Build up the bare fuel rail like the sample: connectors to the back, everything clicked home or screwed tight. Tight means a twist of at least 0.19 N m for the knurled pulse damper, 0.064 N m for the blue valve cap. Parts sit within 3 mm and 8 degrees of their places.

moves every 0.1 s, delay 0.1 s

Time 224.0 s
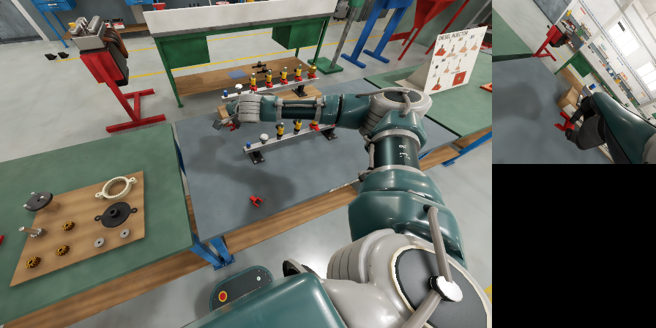C554 R493606380501595531462472588002t515535624i516558625m507545564r490542557l478542551e581553319

R537475464505525512500
R538476466503527511500r499501499
R539476469500529509500
R541477473496532507500
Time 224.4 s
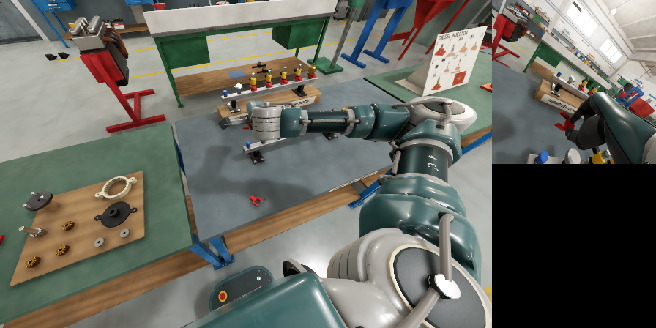C554 R509594366498593537504463593002t515535624i516558625m507545563r490543556l478542551e591554312

R542480478492534504500e505490497
R542485483488535502500e500489501
R539496489485535501500e497494504
R535509493482535499500
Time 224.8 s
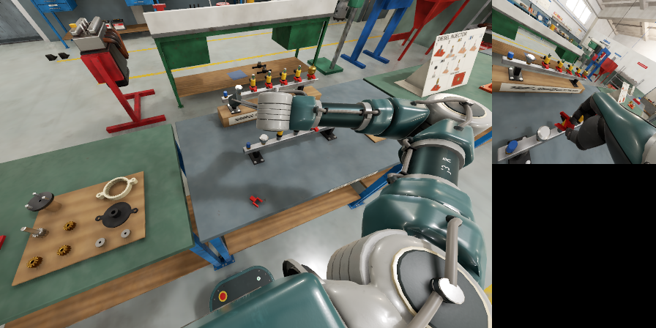C554 R527590358507597521552478583002t515535624i516558625m507545563r490543556l478542551e592551311

R529523497480534499500
R522533501481533499500
R514536503484529499500
R507535503488524499500e483492512
